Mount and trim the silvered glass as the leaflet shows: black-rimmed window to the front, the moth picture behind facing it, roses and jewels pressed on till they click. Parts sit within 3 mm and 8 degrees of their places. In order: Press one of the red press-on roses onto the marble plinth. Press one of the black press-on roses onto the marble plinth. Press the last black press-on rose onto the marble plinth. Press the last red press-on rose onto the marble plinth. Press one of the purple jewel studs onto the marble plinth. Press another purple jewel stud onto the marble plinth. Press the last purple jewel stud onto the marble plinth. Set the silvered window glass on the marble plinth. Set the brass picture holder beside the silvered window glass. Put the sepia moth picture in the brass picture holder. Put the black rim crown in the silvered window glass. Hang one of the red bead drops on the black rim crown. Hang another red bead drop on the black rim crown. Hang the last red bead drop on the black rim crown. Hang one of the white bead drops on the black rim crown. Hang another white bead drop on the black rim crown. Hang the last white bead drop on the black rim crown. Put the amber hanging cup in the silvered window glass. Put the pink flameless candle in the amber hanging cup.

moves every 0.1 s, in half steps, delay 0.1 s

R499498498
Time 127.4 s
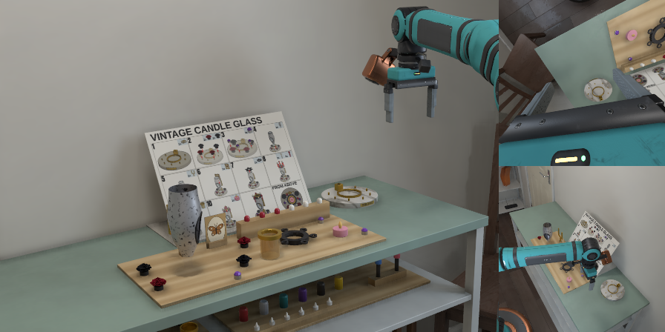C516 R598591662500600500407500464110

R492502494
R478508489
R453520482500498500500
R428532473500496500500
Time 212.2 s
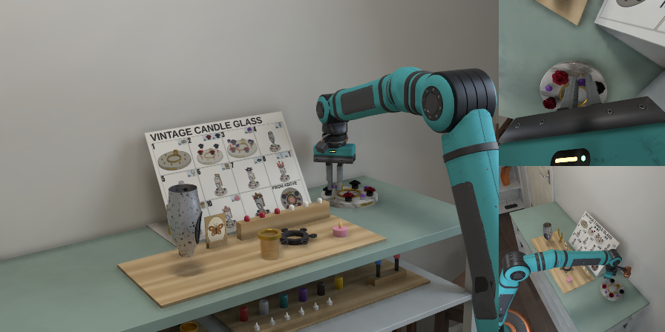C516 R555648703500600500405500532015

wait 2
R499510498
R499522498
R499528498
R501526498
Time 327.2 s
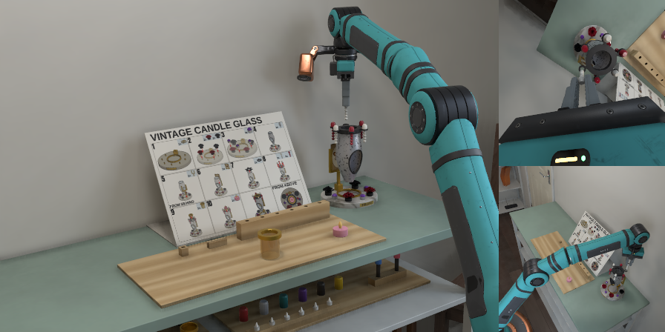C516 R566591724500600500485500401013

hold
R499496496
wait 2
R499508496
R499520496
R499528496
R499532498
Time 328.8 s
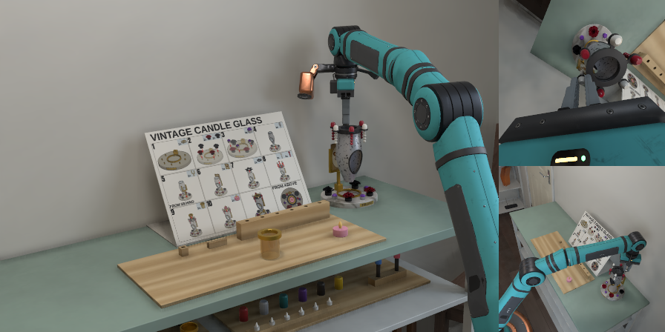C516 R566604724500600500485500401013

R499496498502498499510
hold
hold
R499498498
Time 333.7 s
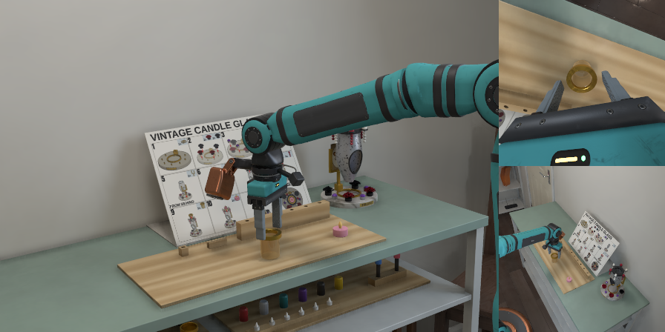C516 R506643609500600499453500412072

hold
R502498499502500501460
R502498499502500501460
R502498499500500500460
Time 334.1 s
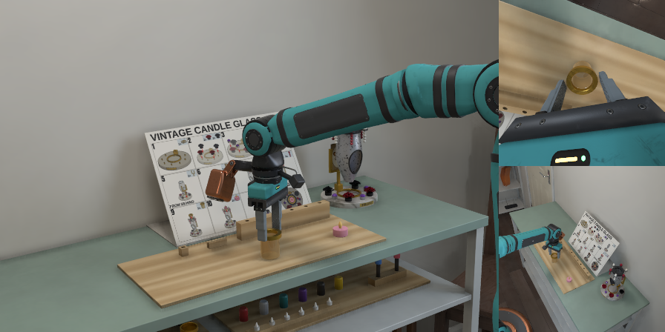C516 R506644609500600500453500412056

R502498499500500500490
R502498499500500500490
R502498499500500500490
hold
hold
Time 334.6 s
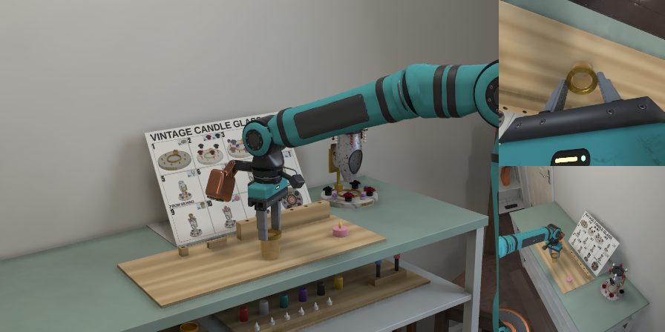C516 R506644609500600500453500412055

hold
hold
R501480498
R502462501
R510440512
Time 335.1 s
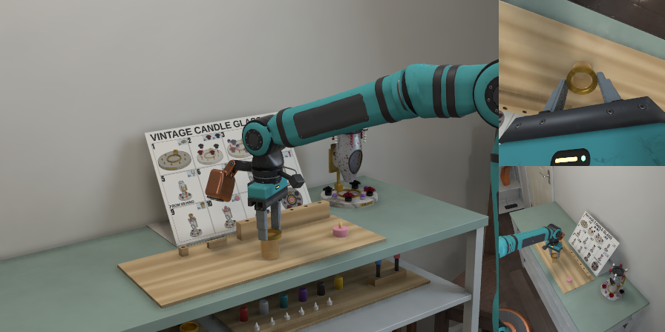C516 R506644609500600500453500412055

R521430531
R538422560
R553420585
R564420602
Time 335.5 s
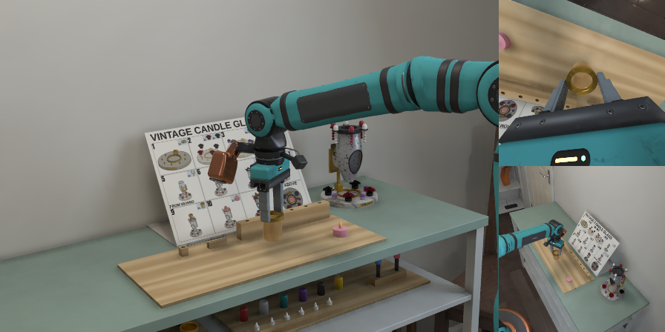C516 R509632614500600500453500412055

R568422610
R571424613
R572426615
R572426615
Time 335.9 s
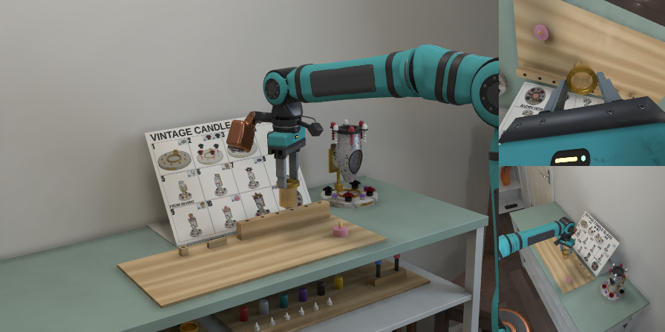C516 R520619633500600499453499412055

R572424615
R572424615
R572426615
R570428615
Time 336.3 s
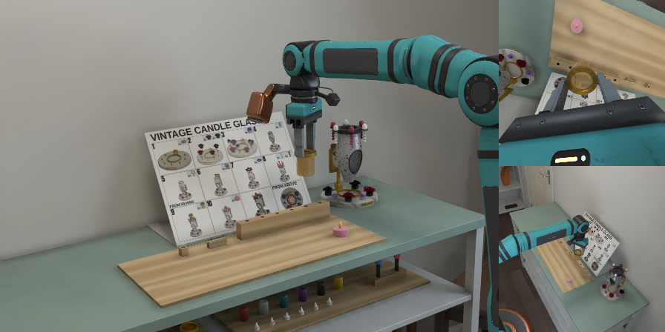C516 R532606654500600499453499412055

R570428615
R570428617
R572430617
R573436619
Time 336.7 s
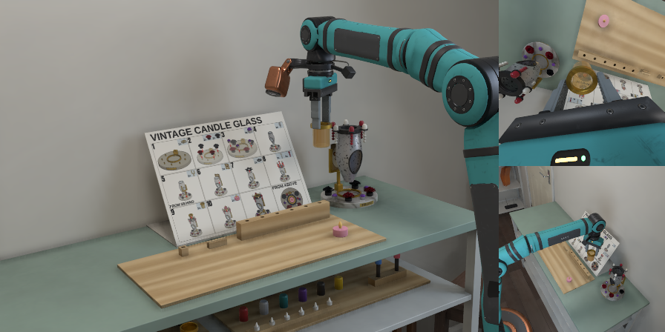C516 R545593674500600499453499412055

R573444621
R572460621
R568476616
R559500600
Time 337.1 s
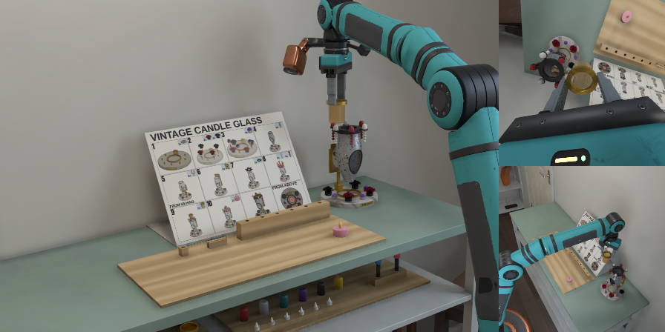C516 R557583696500600499453499412055

R547516578
R529526550
R516524527
R505516509
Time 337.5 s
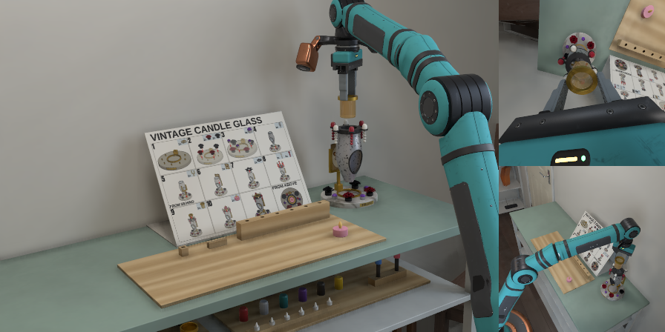C516 R566585711500600499453499412055

hold
hold
hold
hold
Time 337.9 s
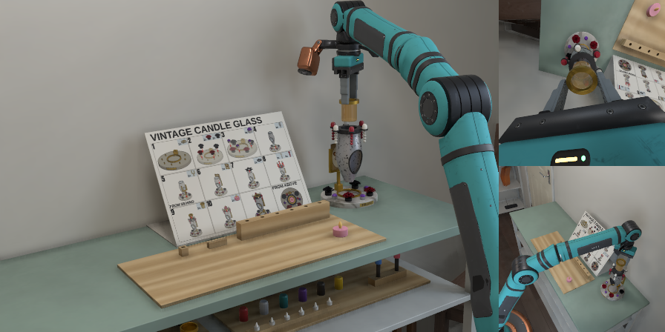C516 R567587713500600500453500412055

hold
hold
R499498496
hold
hold
R499496496
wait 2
R499510498
R499522498
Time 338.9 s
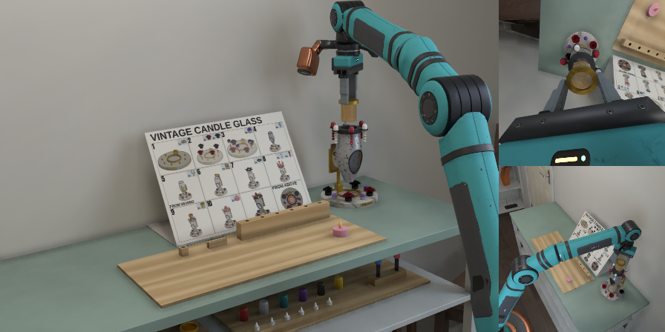C516 R566587712500600500453500412055

R499530498
R499530498
R501536498
R501542498
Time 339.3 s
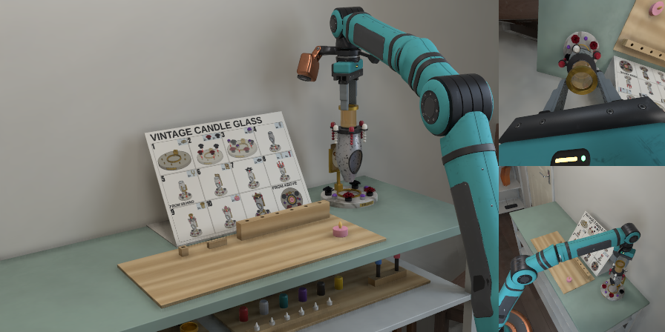C516 R566592712500600500453500412055

R501548498
R499548498
R499540498
R499528498
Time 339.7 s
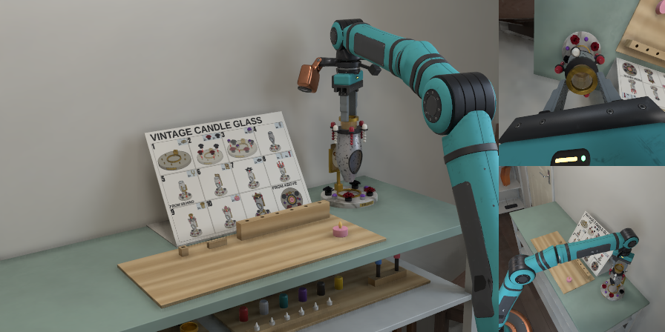C516 R566600712500600499453500412055

hold
hold
R501498496
hold
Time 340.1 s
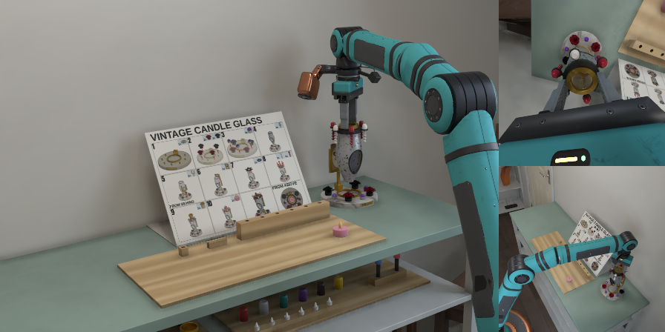C516 R566604712500600500453500412055

hold
R499498498500500500510
R499498498500500500507
hold
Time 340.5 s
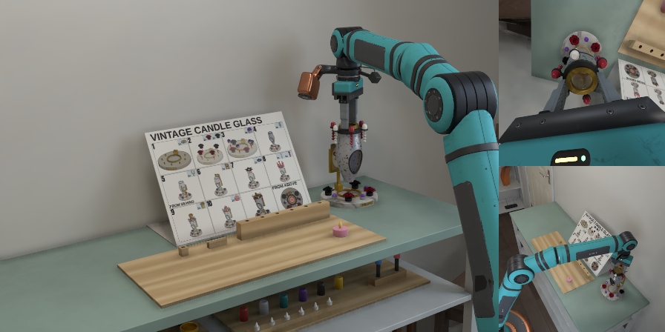C516 R566604712500600500453500412056

hold
hold
hold
R499480498
R498464492
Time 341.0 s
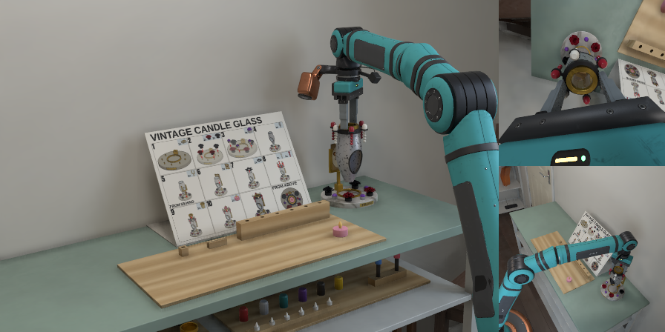C516 R566604712500600500453500412062

R492448473
R487446447
R477456411500498500500
R469476384500498500497
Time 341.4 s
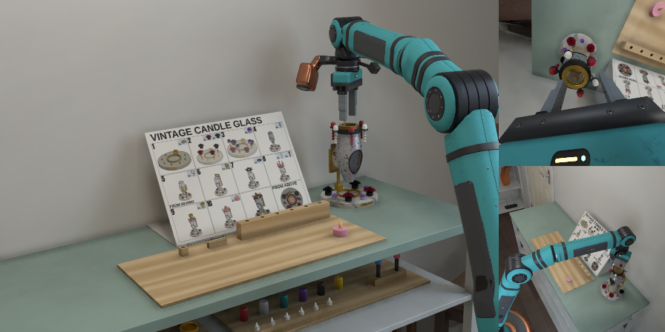C516 R565596707500600500453500412062

R464504365500496500500
R463530361500496500500
R469558367500496500500
R474578377
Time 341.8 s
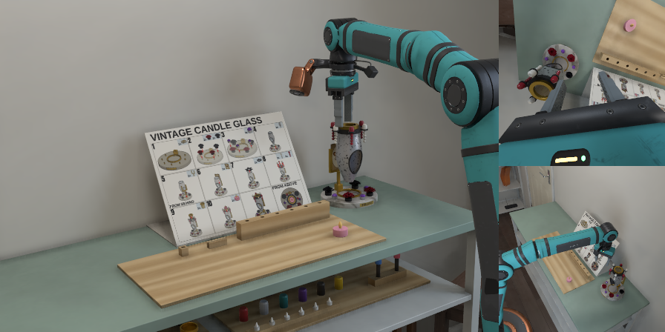C516 R559598684501600500455500411062

R480592383501498502474
R481600389499500502465
R482602391
R482602393
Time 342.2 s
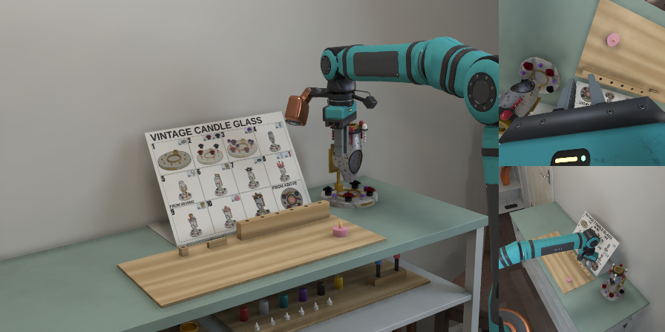C516 R555615664500600500456500410024

R483598395500504500500
R484592400
R487582416501504502500
R490568434501504502500
